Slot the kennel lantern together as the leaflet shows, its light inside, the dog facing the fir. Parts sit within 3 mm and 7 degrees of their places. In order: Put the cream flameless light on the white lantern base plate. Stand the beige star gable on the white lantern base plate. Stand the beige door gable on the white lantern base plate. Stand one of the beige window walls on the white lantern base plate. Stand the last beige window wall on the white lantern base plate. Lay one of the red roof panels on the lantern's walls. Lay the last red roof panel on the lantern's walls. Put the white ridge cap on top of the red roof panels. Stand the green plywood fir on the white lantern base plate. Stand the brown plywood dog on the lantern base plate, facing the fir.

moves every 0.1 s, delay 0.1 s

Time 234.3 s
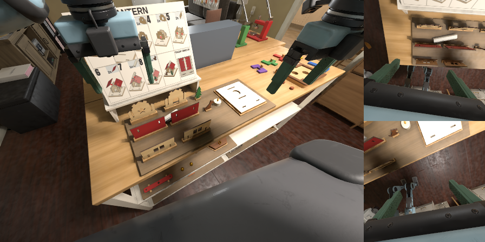C552 R567550313500600500595500532110e629500267 L466547310500600501595500532110e408518266 E482552

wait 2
B500497500
B500494501
B500492502
B500490502
B500487502
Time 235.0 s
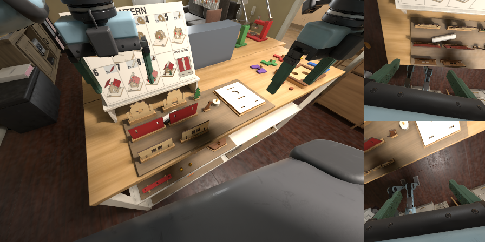C552 R567550313500600500595500532110e629500267 L466547310500600501595500532110e407518265 E482552

B500485503
B500482504
B500480504
B500478504
B500476504
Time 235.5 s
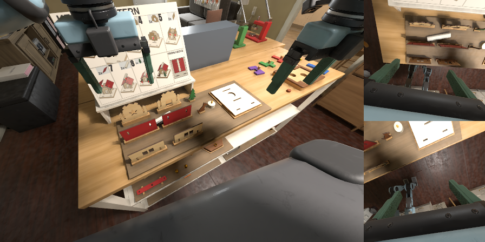C552 R567550313500600500595500532110e628500266 L466547310500600501595500532110e407518265 E482552

B500474505
B500472505
B500470505
B500469506
B500467507
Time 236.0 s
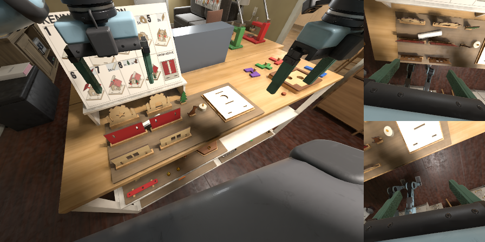C552 R567550313500600500595500532110e628500266 L466547310500600501595500532110e406518265 E482552

B500465507
B500464506
B500463506
B500463507
B500462508
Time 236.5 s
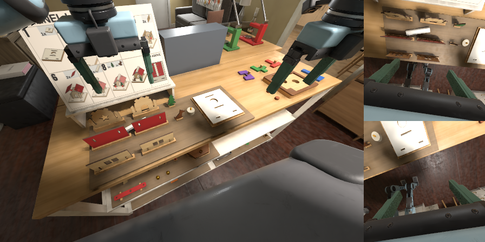C552 R567550313500600500595500532110e627500266 L466547310500600501595500532110e406518265 E482552

B500461508
B499461507
B499461507
B500461507
B500461507
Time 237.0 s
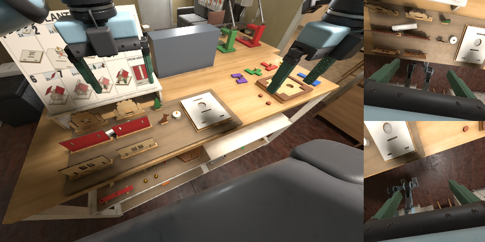C552 R567550313500600500595500532110e627500266 L466547310500600501595500532110e406518265 E482552

B500460507
B500460508
B500462508
B500463507
B500464506
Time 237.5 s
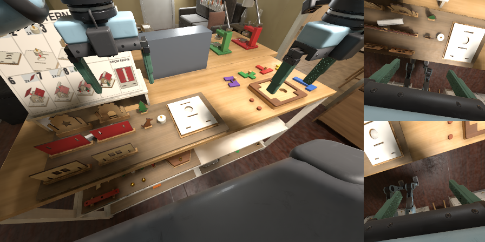C552 R567550313500600500595500532110e627500266 L466547310500600501595500532110e406518265 E482552

B500464507
B500465507
B500467506
B500469505
B500471505
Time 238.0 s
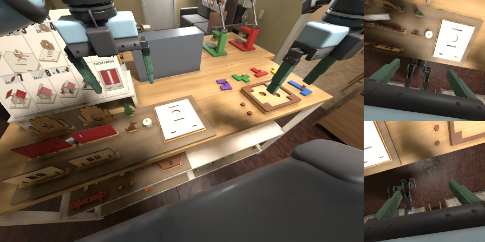C552 R567550313500600500595500532110e628500266 L466547310500600501595500532110e406518265 E482552

B500472506
B500474505
B500476504
B500478504
B500480504
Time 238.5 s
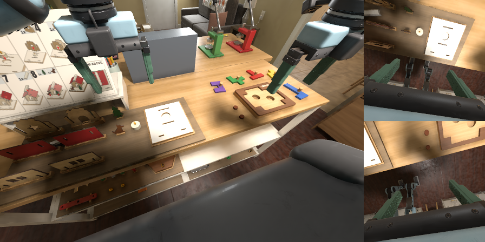C552 R567550313500600500595500532110e628500266 L466547310500600501595500532110e407518265 E482552

B500483503
B500485503
B500488503
B500490502
B500492501
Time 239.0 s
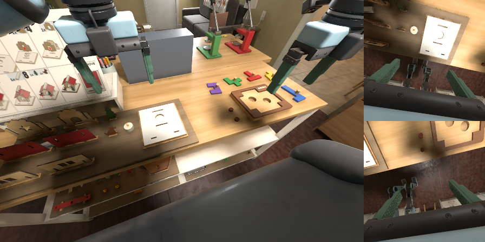C552 R567550313500600500595500532110e629500267 L466547310500600501595500532110e407518265 E482552

B500495501
hold
hold
hold
E512496
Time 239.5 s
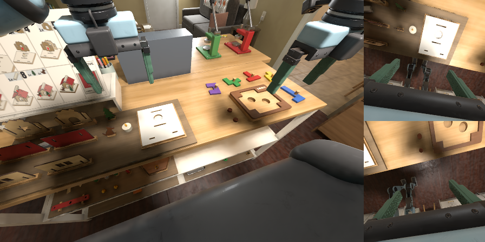C552 R567550313500600500595500532110e629500267 L466547310500600501595500532110e408518266 E482552

E538488
E571478
E597471
E605468
E593472
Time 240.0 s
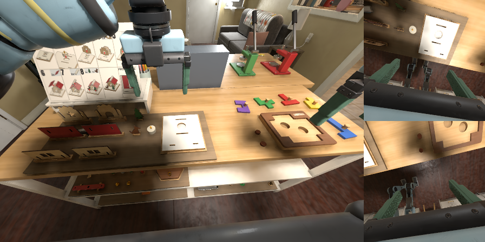C547 R589552288500600500600500502110e635502225 L492549315500600501600500502110e423520291 E499547

E563481
hold
hold
hold
hold
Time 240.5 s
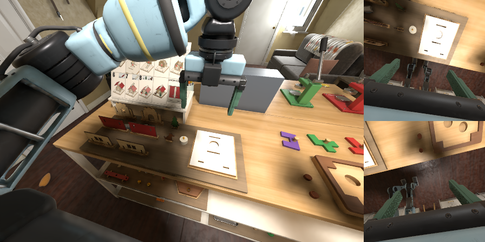C542 R602554260500600500597500475110e629504188 L516550313500600500597500475110e443522308 E515542

hold
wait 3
R502500500501500501500
R504501500501500502500
R506502500502499503500e502506494
R508502500503499504500e503508490
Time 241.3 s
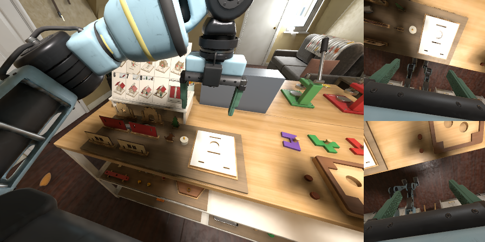C542 R603554260498600501597503475110e629505187 L516550313500600500597500475110e443522309 E515542

R509503500504498505500e505512490
R511505500504498505500e506515490
R512506501505497506500e506518489
R512507502506496508500e507522489
R511509504507496508500e508526490
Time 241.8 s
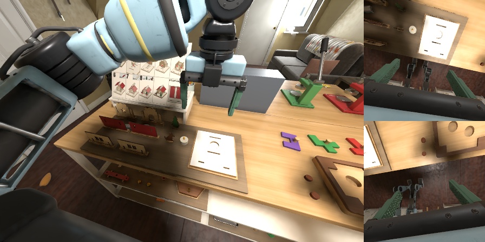C542 R609556260487599509597515480110e632513181 L516551313500600500597500475110e443522309 E515542

R510512505508495508500e507526492
R509514507508493509500e507528494
R507515510509491509500e508531498
R504516513510490508500e508534502
R500517516510489508500e507532506
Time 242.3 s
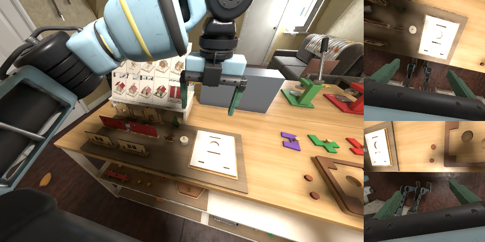C542 R614563265468592522594533497110e636528178 L516550313500600501597500475110e443522309 E515542

R496518520510488508500e507533512
R491518523511486507500
R487517525511485506500e505530520 Le500500499
R484516528511484505500e504528525
R479514531512483503500e503522528
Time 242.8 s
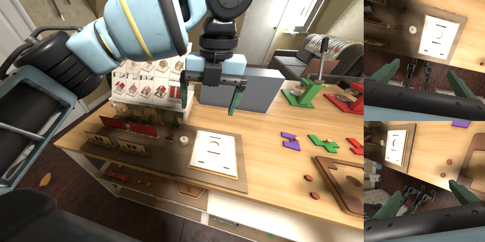C542 R610572276449581528586544528110e640546185 L516550313500600501597500475110e443522309 E515542

R475514531511483502500e501519532
R473510531511483501500e500513533
R472508530511482500500e498510536
R471506528511482498500e497505535
R470505527510483497500e496500534
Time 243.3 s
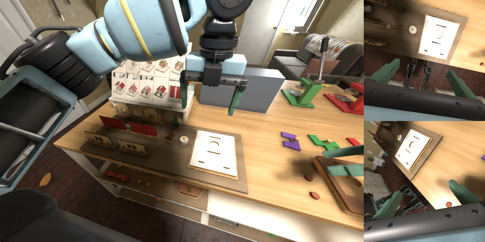C542 R595578293438574525569536563110e640556203 L516550313500600501597500475110e443522309 E515542

R470504525510483496500e495496534
R472503523509484495500e494494532
R475502520508485494500e493492530
R477501518508486494500e492491529
R479500516507487494500e492488526
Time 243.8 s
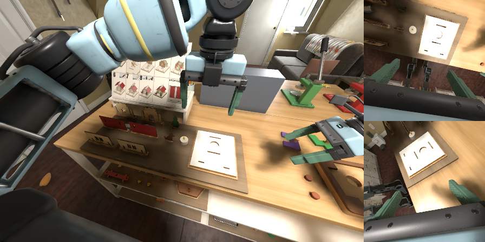C542 R580580306438576519547518586110e637554222 L516550313500600501597500475110e443522309 E515542

R482500514506488494500e492488523
R485500511506490494500e493489518
R488501509505492495500e494491514
R491500507504493496500e495492511
R493499506503495496500e496492509
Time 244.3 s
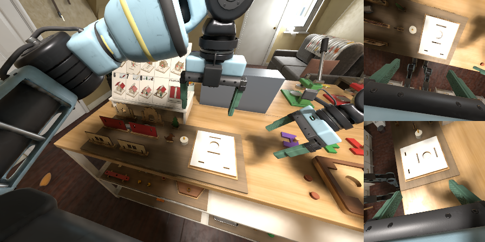C542 R571581312442580515530504595110e633548233 L516551313500600501597500475110e443522309 E515542

R495500504502496497500e497493506
hold
R500499501
hold
hold
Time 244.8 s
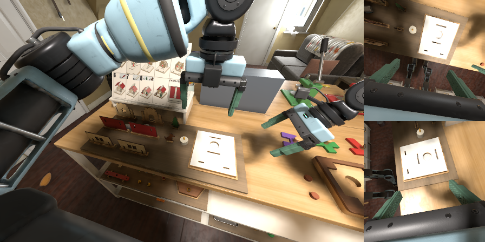C542 R569581314444582514525500597110e631545236 L516551313500600500597500475110e443522309 E515542

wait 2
L498502501500503500500
L496505502501508500500e495498500
L493509503501514500500e489497500
L490512503501518500500e486497500
L487514504500521500500e483497500
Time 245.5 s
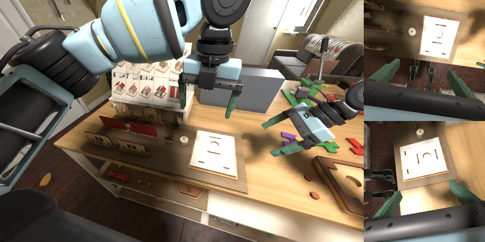C542 R569580314444582514525500597110e631545236 L515553314500600501593500463110e441522309 E515542

L485516504500524501500e483498500
L484517503500525501500e481497499
L485518502499524500500e480496498
L486516501499521500500e482497498
L487513500499518500500e485500499
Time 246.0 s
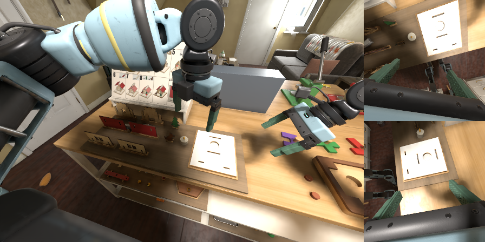C542 R569580313444582514525500597110e631545236 L507562316500600501568501427110e430520308 E515542

L489510500499514500500e488500499
L493507500499509500500e493499499
Le497498499
hold
hold
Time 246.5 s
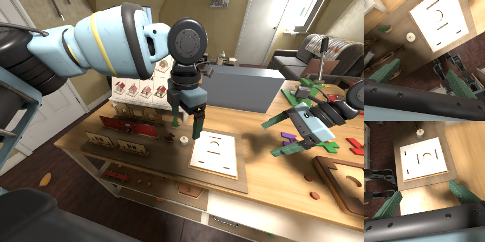C542 R570580314444582514525500597110e631545236 L502567316500600500551500414110e425520308 E515542

hold
L500497502500500500460
L500496505500500500460
L500508512500500500460
L500523519500500500465
L500535523
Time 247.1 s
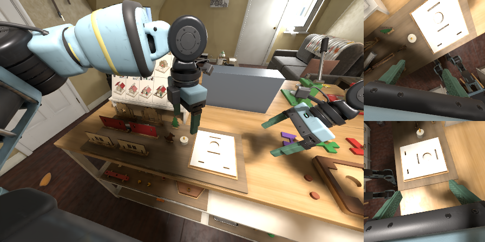C542 R569580314444582514525500597110e631545236 L502567318500600500551500414080e425520308 E515542

L500540524
L500543525e503521505
L500541524501501500500e504518504
L500536520
L500531515
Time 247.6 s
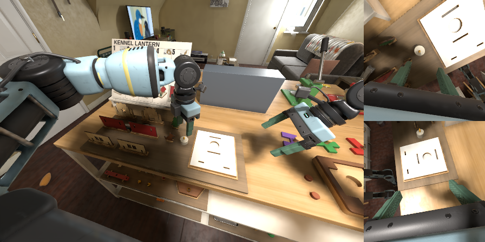C542 R569580314444582514525500597110e631545236 L502588331500600500550500413060e427532311 E515542

L500523509
L500514504
L500508501
L500504501
hold
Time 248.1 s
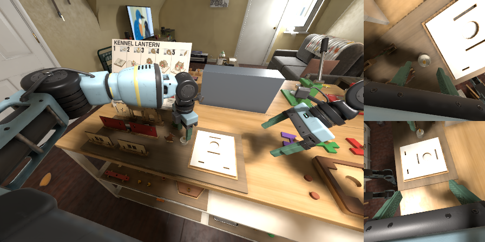C542 R570580314444582514525500597110e631545236 L502600336500600500550500413060e429538312 E515542

hold
hold
L500505499
L500510499500499500500
L500517499
L500521500
